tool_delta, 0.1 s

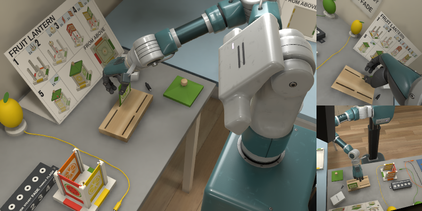R -135 934 859, -2 100 -1, -90 -2 43, 13, tips 15 33 124, 24 61 126, 6 61 125, -10 40 66, -21 39 59. Base. Camera 1092, 0 76 65, 100 0 0

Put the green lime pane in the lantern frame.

R450513502501500498500t500500500i500499500m500500500r500500500l500500500 B500500500
